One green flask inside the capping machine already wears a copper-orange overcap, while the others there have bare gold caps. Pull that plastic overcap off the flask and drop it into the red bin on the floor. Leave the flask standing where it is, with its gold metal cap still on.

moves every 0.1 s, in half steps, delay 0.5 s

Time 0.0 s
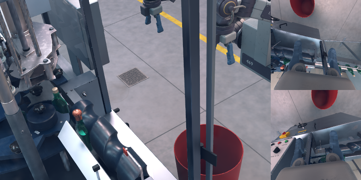C540 R495698580500600500554500416072e547663604 L546683498500600500553500415072e609661507

hold
R498502492497506504500 L494504496499494503500
R496504478495516507500e515490468 L487510491495484507500
R491512449486532513500e536482433 L471522481493466517500
R485516420477552522500e560478404 L456534468490448529500
R478522397467568527500e573482395 L441544458493432539500
R474522384459578529496e572490402 L435550449496422546495
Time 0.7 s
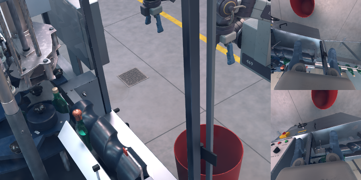C540 R495698580500600500553500415072e547663604 L546683498500600500553500415072e609661507

R473524377450580525500e563496420 L432554447501420551500
R474524375444580518496 L431556445507420555494
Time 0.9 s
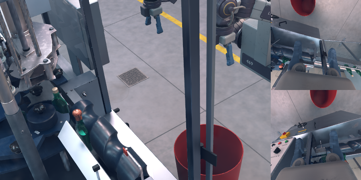C540 R494699578498600498549499413072e548662602 L545684497498600499557500418072e608661507

R477524371437576513500 L432556444515422557500
R479524370432574507497 L432554444523426560495
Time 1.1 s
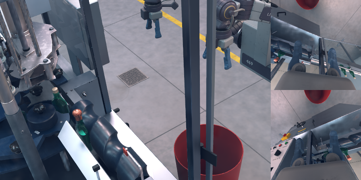C540 R493701571492599492535496407072e552660595 L541687495490599495569504428072e609661508

R479524372428568499500 L433552446530430561500
R481524376426562494500 L435550449534434561497
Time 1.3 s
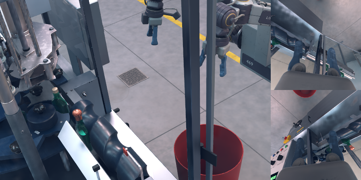C540 R491703561481597484514487402068e558659587 L535691491478597491582513445067e609661506

R482522386430554490500 L440546456536442556500
R486518402438544488497 L448538463535454549500
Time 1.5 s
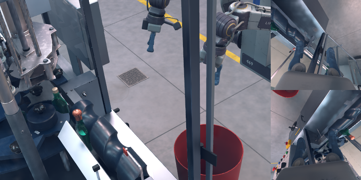C540 R489705551472592474493471404064e562659581 L529696486467593487590527465062e609661502

R491512427452532488500 L462528472529466537500
R493508450464520491500 L472518480522478527500
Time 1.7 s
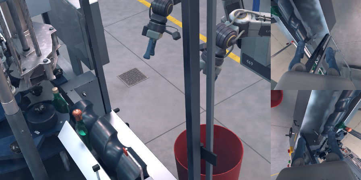C540 R487707540464586464475454415061e565660577 L524701481455588484589544487058e610661495

R497504470478512495500 L483510488514488515500
hold
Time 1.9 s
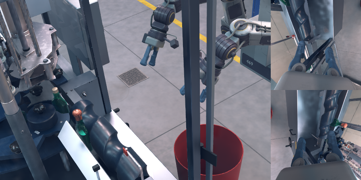C540 R485709530458578454460438432061e565661575 L518705477443581483581558508055e610663487

L497502499
hold
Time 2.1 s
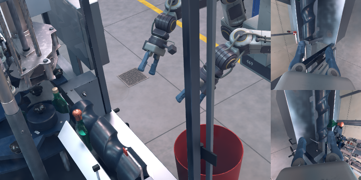C540 R484710522455571447450430449058e565662573 L514708474435574483570567524055e609666481

R500500500
hold
